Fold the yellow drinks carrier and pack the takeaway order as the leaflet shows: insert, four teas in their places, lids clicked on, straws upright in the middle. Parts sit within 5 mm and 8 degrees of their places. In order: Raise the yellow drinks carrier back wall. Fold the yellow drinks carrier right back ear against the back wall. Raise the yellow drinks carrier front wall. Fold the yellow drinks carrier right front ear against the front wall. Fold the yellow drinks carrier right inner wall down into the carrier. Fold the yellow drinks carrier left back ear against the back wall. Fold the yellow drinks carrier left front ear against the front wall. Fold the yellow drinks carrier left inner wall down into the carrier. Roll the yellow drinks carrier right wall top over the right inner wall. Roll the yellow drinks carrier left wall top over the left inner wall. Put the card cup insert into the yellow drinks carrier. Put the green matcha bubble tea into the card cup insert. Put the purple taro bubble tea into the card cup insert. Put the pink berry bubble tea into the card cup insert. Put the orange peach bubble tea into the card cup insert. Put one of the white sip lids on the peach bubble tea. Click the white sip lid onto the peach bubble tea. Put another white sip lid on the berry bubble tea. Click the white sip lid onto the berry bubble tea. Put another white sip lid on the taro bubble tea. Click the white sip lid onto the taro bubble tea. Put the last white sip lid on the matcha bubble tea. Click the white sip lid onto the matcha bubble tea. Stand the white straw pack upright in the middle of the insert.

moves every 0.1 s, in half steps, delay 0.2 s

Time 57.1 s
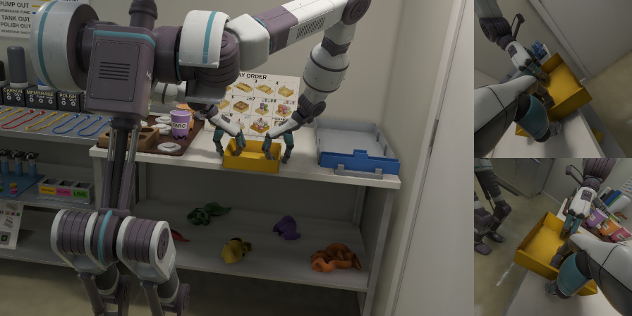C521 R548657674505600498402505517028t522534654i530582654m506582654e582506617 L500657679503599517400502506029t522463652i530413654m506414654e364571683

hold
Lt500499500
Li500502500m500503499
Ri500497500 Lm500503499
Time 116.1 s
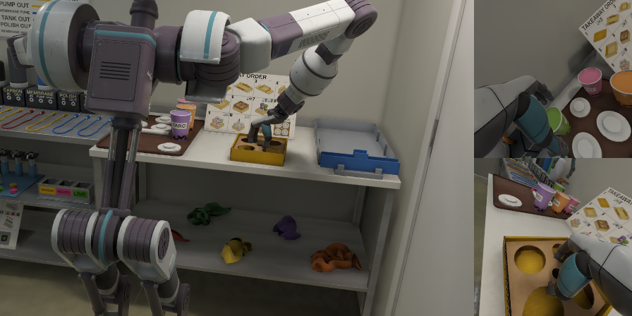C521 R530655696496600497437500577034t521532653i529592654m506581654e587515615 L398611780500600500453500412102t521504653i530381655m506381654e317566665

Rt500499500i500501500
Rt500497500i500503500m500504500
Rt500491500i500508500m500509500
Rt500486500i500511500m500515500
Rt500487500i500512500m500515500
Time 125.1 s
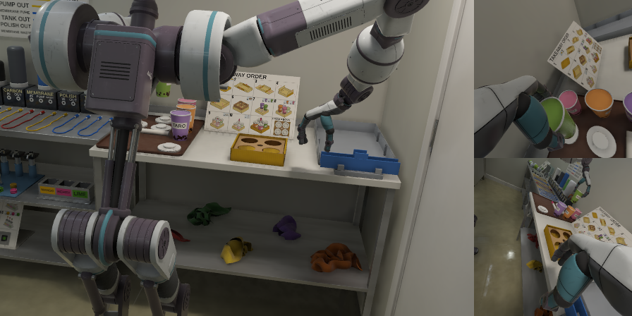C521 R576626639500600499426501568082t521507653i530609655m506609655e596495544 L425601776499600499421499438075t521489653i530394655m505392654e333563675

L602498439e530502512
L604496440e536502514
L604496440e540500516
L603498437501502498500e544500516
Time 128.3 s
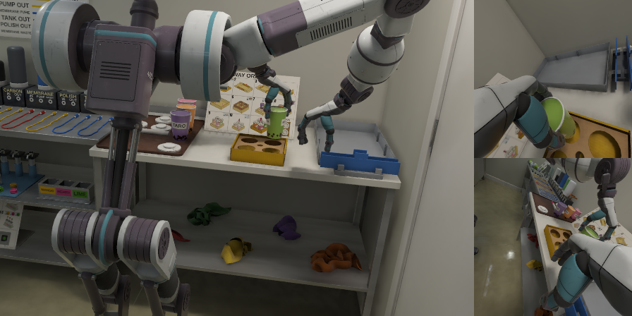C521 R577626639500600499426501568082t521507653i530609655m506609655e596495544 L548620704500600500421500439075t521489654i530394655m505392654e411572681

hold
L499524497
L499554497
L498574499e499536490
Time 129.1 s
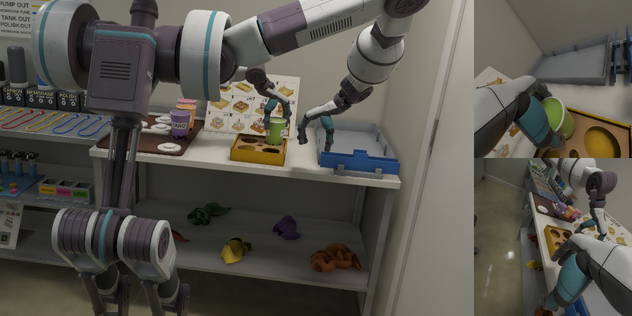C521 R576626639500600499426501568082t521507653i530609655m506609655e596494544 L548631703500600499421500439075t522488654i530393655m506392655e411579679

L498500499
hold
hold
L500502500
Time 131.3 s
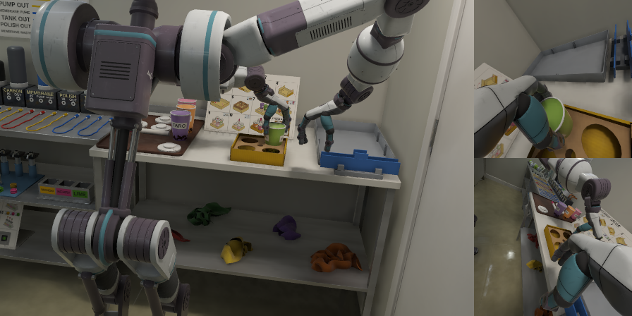C521 R576626639500600499426501568082t521507653i530609655m506609655e596494544 L548637703500600500421500439078t521490653i530392655m506391655e411581678

Lt500501500i500498500m500498500
Lt500503500i500496500m500497500
Li500497500
Lt500503500i500499500m500499500
Lt500502500i500501500m500501500
L500484500t500505500i500498500m500498500
L500458500t500503500i499500500m500501500e499468509
L496424500t500504500i499497500m500497500e495442518
L489400498t500506500i500494500m500494500e490432520
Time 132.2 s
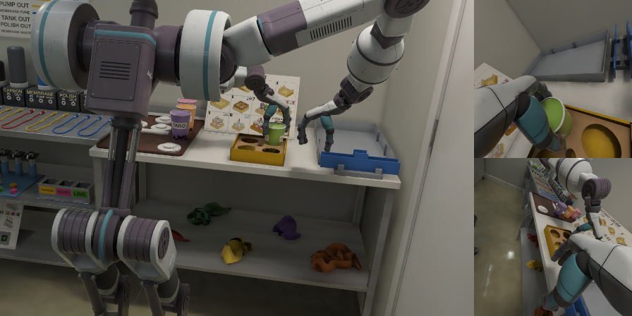C521 R576626639500600499426501568082t521507653i530609655m506609655e596495544 L548636703500600500421500439086t521495653i530388655m506388655e411581678

L464404494t500506500m500493500e466448521
L430422491i500496500e432464521
L399460488e403486519
L384482488e388496512
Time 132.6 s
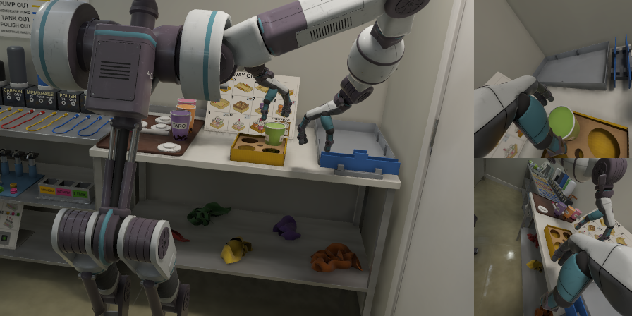C521 R577626639500600500426501568082t521507653i530609655m506609655e596494544 L545618703500600500421500439099t521502653i530382655m506382655e408569682

L379500492e383504506
L379506501e384506500
L382512515e386508494
L385514529e389506489
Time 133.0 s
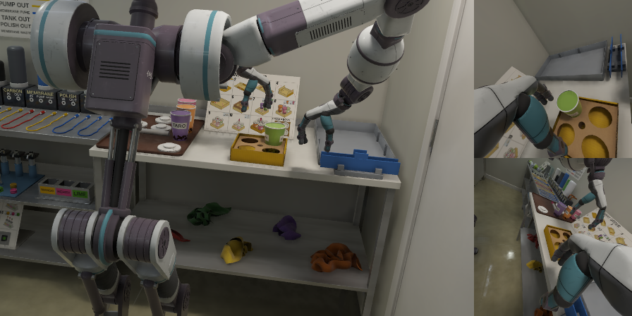C521 R576626639500600500426501568082t521507653i530609655m506609655e596495544 L523612701501600501421501439102t521503653i530381655m506381655e386568685

L386518542e394504485
L387518547e399504481
L391516549e402500476
L392518548e406500474
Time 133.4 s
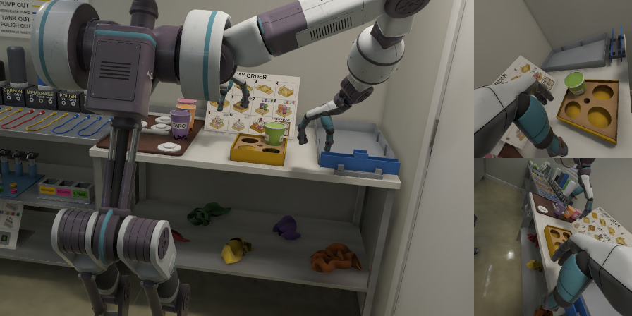C521 R576626638500600500426500568082t521507653i530609655m506609655e596495544 L500615706501600500421501439102t521503653i530381655m506381655e363569683

L392516548e409498471
L392518548e412500468
L391514549e416496464
L391516549e422496463
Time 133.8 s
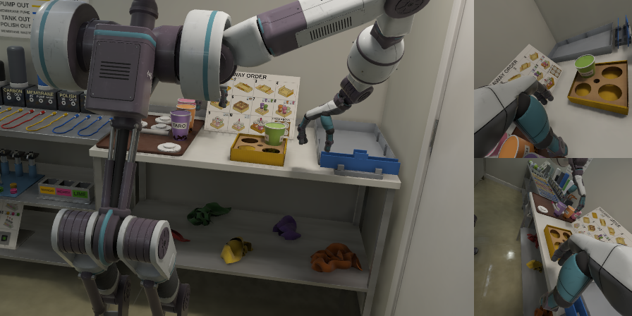C521 R576627638500600499426501568082t521507653i530609655m506609655e596495544 L477619715500600500421500439102t521503653i530381655m506380655e343570677

L401516544e431496466
L415514537
L445510524
L475504513
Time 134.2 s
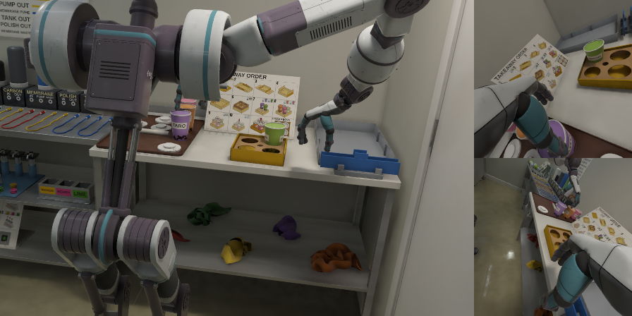C521 R576626639500600500426501568082t521507653i530609655m506609655e597495544 L456621725501600500421500439102t521503653i530381655m506380655e326569670

L496502502501500503500
hold
hold
L498514499
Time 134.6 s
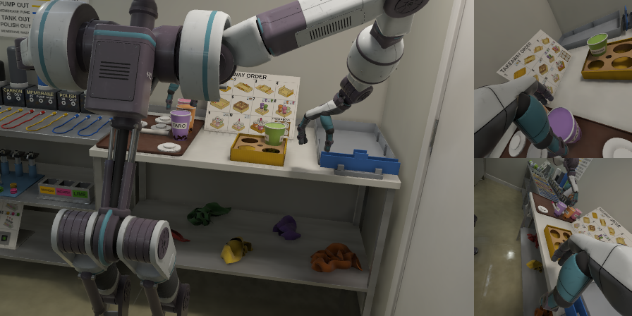C521 R576626639500600499426501568082t521507653i530609655m506609655e596495544 L448623729500600500421500439102t521503653i530381655m506380655e322569667

L497534498
L497550498
L498552499
L500548500
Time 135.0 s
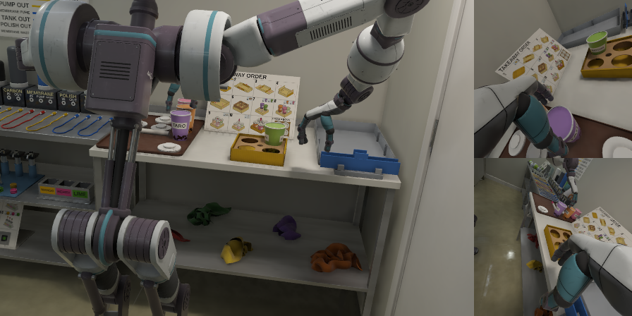C521 R576626638500600499426501568082t521507653i530609655m506609655e596495544 L448626728500600500421500439102t521503653i530381655m506380655e322570667

L500542500e502514497
L502526501
L500512500
hold
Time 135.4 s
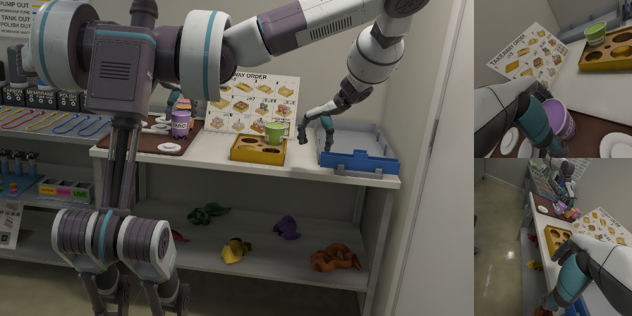C521 R576626639500600499426501568082t521507653i530609655m506609655e596495544 L448634728499600500421500439102t521503653i530381655m506380655e322575666

Li500499500
Lt500497500i500503500m500503500
Lt500495500i500504500m500505500
hold
Lt500496500i500504500m500505500
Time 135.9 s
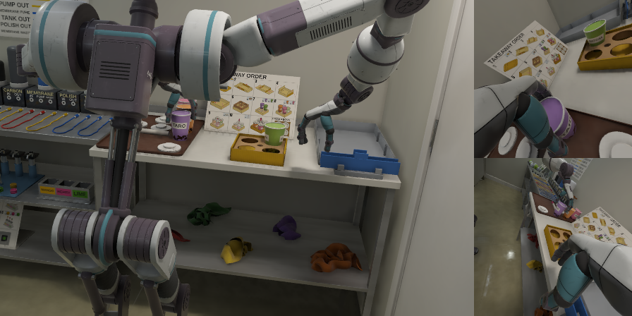C521 R576626639500600499426501568082t521507653i530609655m506609655e596495544 L448637728500600500421500439102t521503653i530381655m506381655e322575666

Lt500496500i500504500m500505500
Lt500496500i500504500m500505500
Lt500496500i500504500m500505500
Lt500496500i500504500m500505500
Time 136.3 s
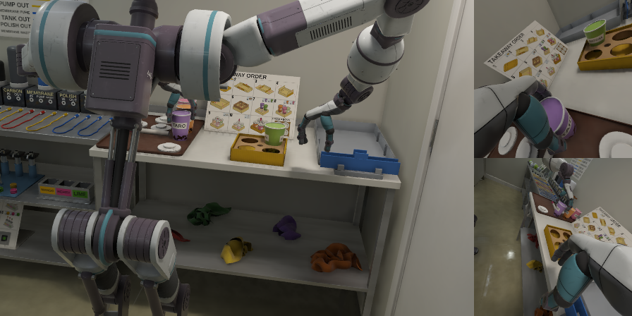C521 R576626639500600499426501568082t521507653i530609655m506609655e596495544 L448637728500600500421500439088t521496653i530388655m506388655e322575666

Lt500496500i500504500m500505500
Lt500496500i500504500m500505500
Lt500496500i500504500m500500499
Lt500501500i500504500m500499500
Lt500497500i500501500m500502500
Lt500491500i500504500m500505500
Lt501485500i500508500m500506500
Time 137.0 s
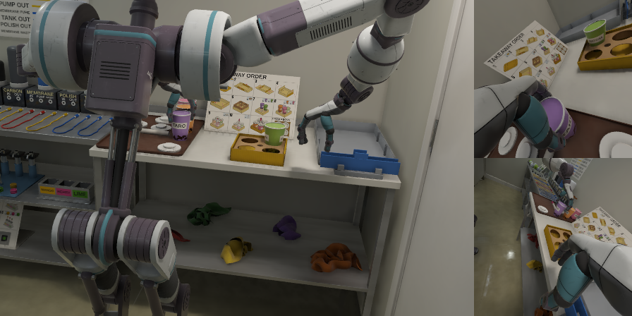C521 R576626639500600499426501568082t521507653i530609655m506609655e596495544 L448637728500600500421500439077t521491653i530393655m506393655e322575666

Li500509500m500505499
Lt501486499i500510499m500507499
hold
hold
Li500509500
hold
hold
L500498500
hold
L499496502
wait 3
L510472495
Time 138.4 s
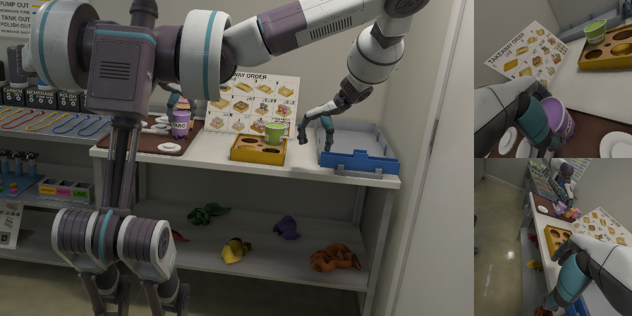C521 R576626639500600499426501568082t521507653i530609655m506609655e596495544 L448637729500600500421500439075t522490653i530395655m506394654e322575666

L528448489500502500500
L558438482
L584446475e558484536
L603456472e573486541
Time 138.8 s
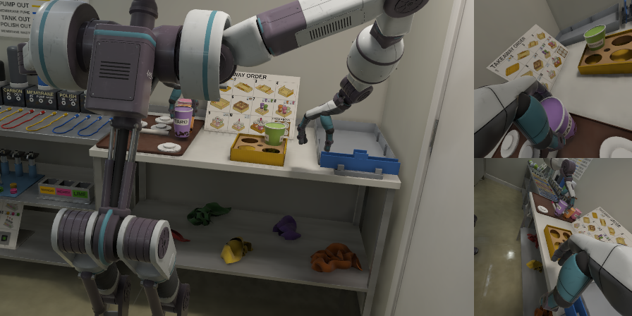C521 R576626639500600499426501568082t521507653i530609655m506609655e596494544 L451631727500600500421500439075t522490653i530395655m506394654e323574667

L607462473e580490541
L606470470e584494536
L605472469501500498500e586496533
L606476470e588494529
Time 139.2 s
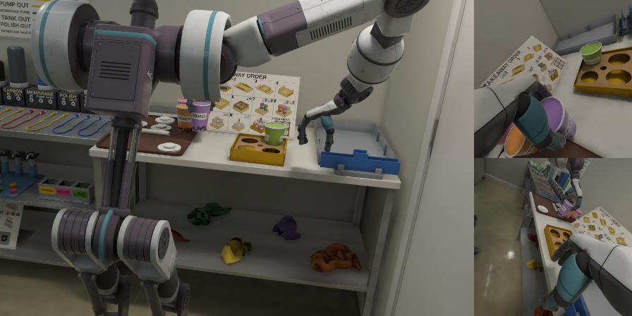C521 R577626639500600499426501568082t521507653i530609655m506609655e596494544 L469624723499600500420499439075t522490653i530395655m506394654e337571675

L606484470e594498526
L609490470e597500523
L609494470e600502518
L607496468t499486500e600504514
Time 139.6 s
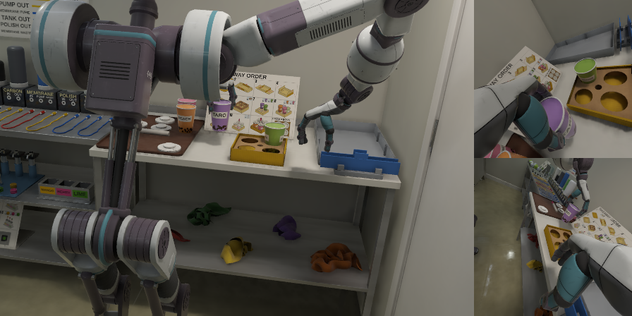C521 R576626639501600499426501568082t521507653i530609655m506609655e596494544 L493619716500600500421500439075t522490653i530395655m506394654e355571681

L604494471e599500508
L593498473e587500505
L575498479e570500502
L541498488e539502501
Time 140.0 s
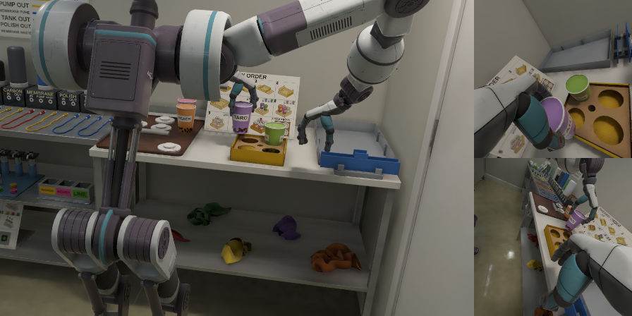C521 R576626639500600499426501568082t521507653i530609655m506609655e596494544 L515619710499600500420499439075t521490653i530395655m506394654e376571684

L515496495e513500499
L497496501e500498500
hold
L498504499
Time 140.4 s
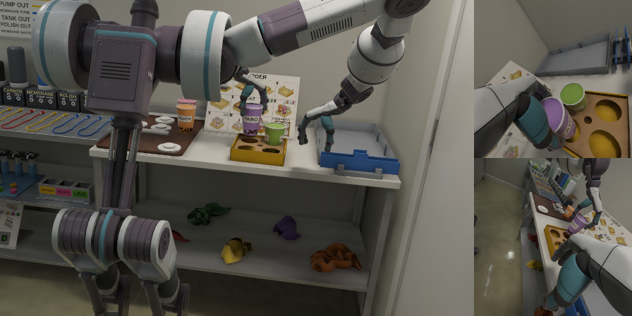C521 R577626639500600499426501568082t521507653i530609655m506609655e596495544 L523619708500600500420500439075t521490653i530395655m506394655e386571684

L502526501
L503554502
L502574501
L500570500e503532492
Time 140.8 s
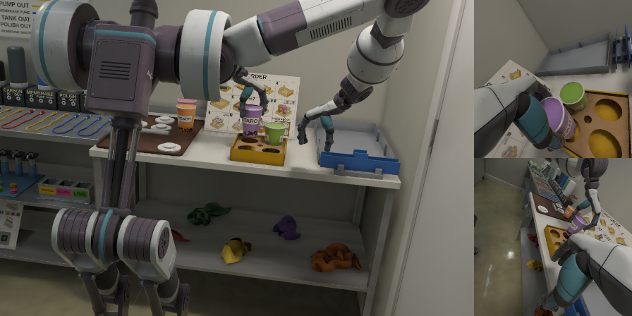C521 R576626639500600499426501568082t521507653i530609655m506609655e596494544 L523623708500600500420500439075t521490653i530395655m506394655e386572684

L498554499
L498532499
hold
L500502500
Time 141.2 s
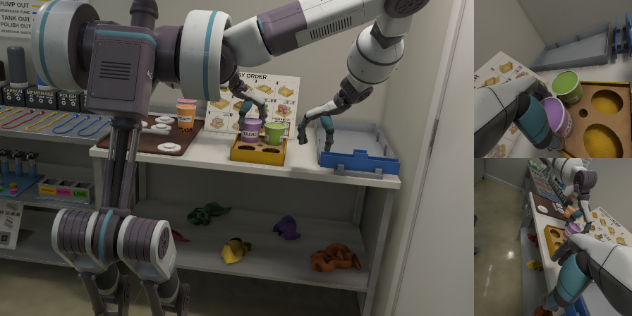C521 R576626639500600499426501568082t521507653i530609655m506609655e596495544 L523636708500600500420500439075t521490653i530395655m506394655e386579682

Lt501485499i499509500m501506499
L500498500
hold
hold
L498498499t502474498i499516499m501510499
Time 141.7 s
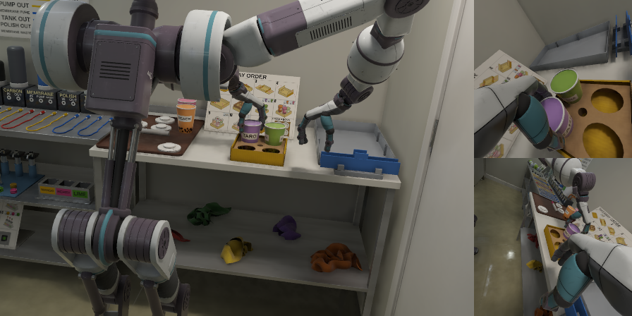C521 R576626639500600499426501568082t521507653i530609655m506609655e596495544 L523637708500600500420500439075t521490653i530395655m506394654e386581682

L500504500
Lt500492500i500505500m500503500
L500502500499500502500t500501500i500499500m500499500
Lt500501500
Lt500501500i500499500m500499500
Lt500501500i500499500m500499500
